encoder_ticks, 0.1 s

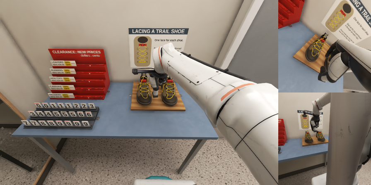R joints -12 -16 113 -27 54 0, 543 81 180, 2 -6 -100, 100 2 1, 29, tips 23 31 155, 23 101 157, 9 62 106, -14 57 94, -30 55 85. Torso joints 309. Base. Camera 26 158 587, 78 1 -63, 2 -100 0
1916,1868,3331,1745,2668,2050,29,23,31,155,23,101,157,9,62,106,-14,57,94,-30,55,85,309,0,0,2048

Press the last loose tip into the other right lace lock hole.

1949,1867,3328,1806,2679,2008,29,23,32,155,23,102,156,9,61,106,-14,57,94,-31,55,85,309,0,0,2048
